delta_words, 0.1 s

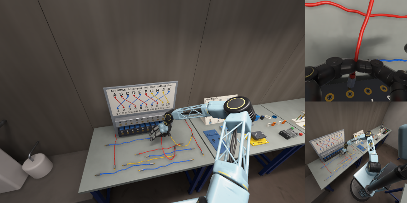R 75 919 723, -26 96 1, -93 -25 -26, 0, tips 0 -11 157, 30 95 176, 0 7 159, -30 94 177. Base. Head -9 36. Camera 1004, 0 58 81, 100 0 0

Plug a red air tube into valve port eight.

R left 5 down 15 away 19 tipaway 1 cw 1t500515490i500500500m500476482 B500500500 E499500
